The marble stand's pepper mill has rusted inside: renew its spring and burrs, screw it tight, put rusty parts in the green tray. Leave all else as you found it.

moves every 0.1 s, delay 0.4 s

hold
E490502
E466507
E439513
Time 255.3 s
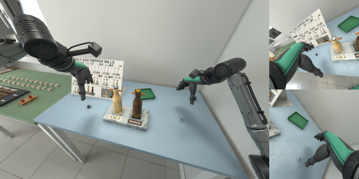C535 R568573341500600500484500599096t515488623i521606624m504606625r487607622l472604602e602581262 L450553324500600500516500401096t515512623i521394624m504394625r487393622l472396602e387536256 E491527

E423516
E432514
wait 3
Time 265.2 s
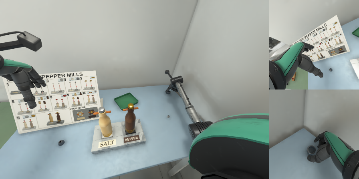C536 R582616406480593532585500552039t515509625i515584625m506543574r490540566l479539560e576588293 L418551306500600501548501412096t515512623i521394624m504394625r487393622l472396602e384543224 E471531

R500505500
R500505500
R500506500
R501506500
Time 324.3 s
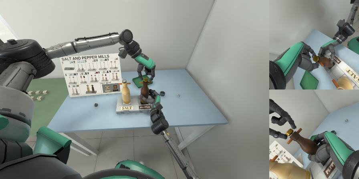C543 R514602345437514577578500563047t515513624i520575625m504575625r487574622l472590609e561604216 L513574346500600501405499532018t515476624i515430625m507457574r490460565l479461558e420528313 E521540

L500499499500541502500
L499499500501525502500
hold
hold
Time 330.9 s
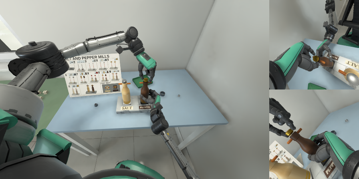C543 R514602345437514577578500563047t515514624i521575626m504576625r488574621l472590609e560604216 L513574345501600501426500567017t515476625i515430625m507457574r490460566l479461559e429530316 E521540

L499500499
hold
hold
L500500500500500501500
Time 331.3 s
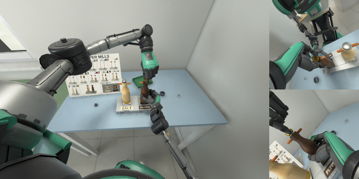C543 R514602345437514577577500563047t515514624i521575626m504576625r488575621l472590609e560604216 L513574345502600501487500599017t515476625i515430625m507457574r490460566l479461559e449529318 E521540

hold
hold
hold
Lt500494500i500504500
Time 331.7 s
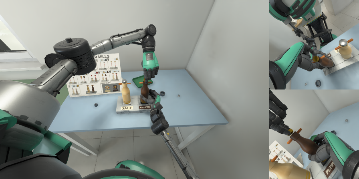C543 R514602345437514577577500563047t515514624i521575626m504576625r487575621l472590609e561604216 L512574345501600500496500600017t515476625i515430625m507457574r490460566l479461559e452529318 E521540

hold
Lt500494500i500504500
Lt500500499i500504500
Li500504500
Lt500498499i499500500
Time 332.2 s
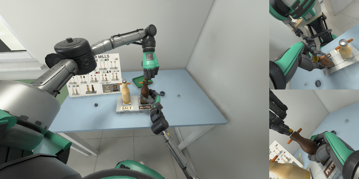C543 R514602345437514577577500563047t515514624i521575626m504576625r487575621l472590609e561604216 L512574345500600500496500600016t515475625i515431625m507457574r490460566l479461559e452529318 E521540

Lt501491499i501504499m500499499
Lt501485497i501510497m500500497r500500497l500499498
Lt501482495i502515495m500500497l501500497
Lt502484495m500500497r500500497l501500497
L501499499500494500500t502484495m500500497r500500497l501500498
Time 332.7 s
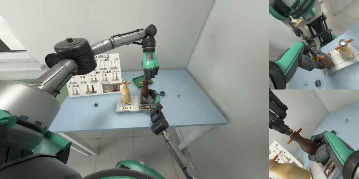C543 R514602345437514577577500563047t515514624i521575626m504576625r487575621l472590609e560604216 L512574345500600500496500600012t515473624i515435626m507457574r490460566l479461559e452529318 E521540

L501499499500481500500m500500497l500500498
Rt499518497m501495499 L501499499500466500500t502483495m500500497r500500497l500500498e468500500
L500498500500452500500m500500497l500500498
L500498500500444499500m500500497r500500497l500499498
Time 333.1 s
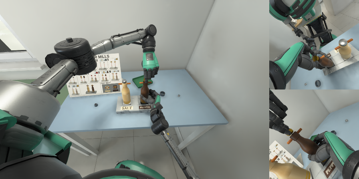C543 R514602345437514577577500563047t515514624i521575626m504576625r487575621l472590609e560604216 L512574345500600500496500600009t515470624i515436625m507457571r490460563l479461556e452529318 E521540

L499498500500441499500e440498488
L500498500500441499500m500499497r499499498l500499498
L500498500500440498500
L501498501500442498500e460487482
